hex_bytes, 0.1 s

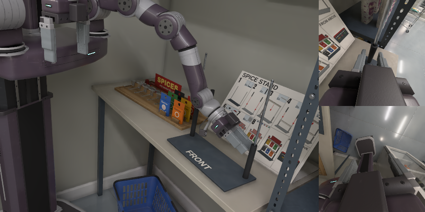R -201 184 673, 1 100 0, -47 1 -88, 94. L 337 481 806, 66 48 -57, -65 -1 -76, 36. Base. Camera 601, 4 41 91, 99 -10 0

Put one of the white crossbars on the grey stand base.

8008008008008008000007B080B6E67EC7D98009DC800800800
